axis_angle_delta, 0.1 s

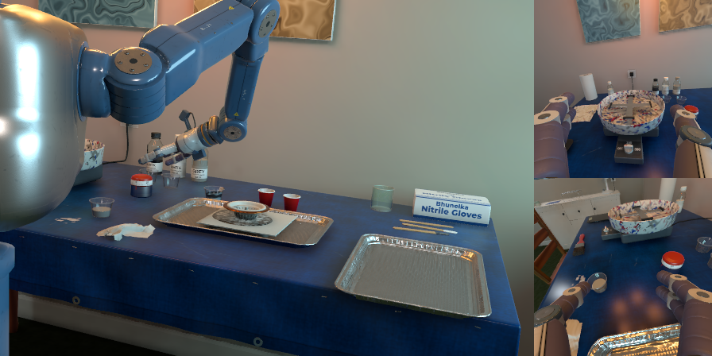R 607 -239 150, 41 77 -49, 86 -50 -7, 92, tips 0 -55 147, 12 54 147, -12 54 147. L 625 230 288, 95 -30 -7, -31 -94 -16, 126, tips 0 75 145, 12 -74 147, -12 -74 147. Camera -878 -318 414, 97 -14 -20, -12 -99 8

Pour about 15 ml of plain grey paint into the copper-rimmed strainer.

right position: -0.6 3.2 -1.5; rotation: -0.83 0.55 -0.03 9.1; gripper: 9.3; thumb: 0.0 -0.4 -0.1; index: 0.0 0.4 -0.1; middle: 0.0 0.4 -0.1
left position: 0.0 0.0 0.0; rotation: -0.24 0.07 -0.97 0.1
